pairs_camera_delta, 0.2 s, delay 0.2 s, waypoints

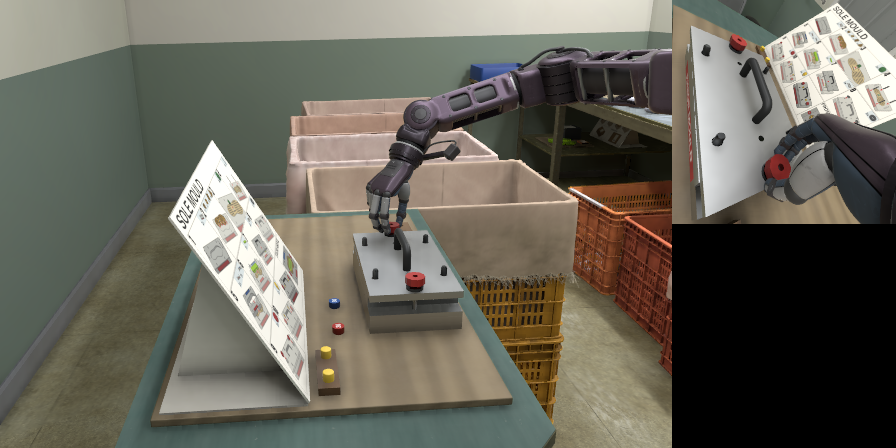R 102 1 1143, 2 94 34, -71 25 -66, 26, tips 12 19 104, 20 58 106, 5 58 106, -8 34 55, -18 33 50. Base. Camera 483, -2 -94 -34

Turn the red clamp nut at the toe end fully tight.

position x=+0 y=-1 z=+1 rotation rx=+0.0 ry=+3.1 rz=+1.1 grip=-20 thumb thumb_x=+4 thumb_y=+32 thumb_z=-13 index index_x=-2 index_y=-17 index_z=-6 middle middle_x=-1 middle_y=-17 middle_z=-7 ring ring_x=+0 ring_y=+0 ring_z=-3 little little_x=+0 little_y=+0 little_z=-1 | base forward=+0 left=+0 turn_left=+0.0
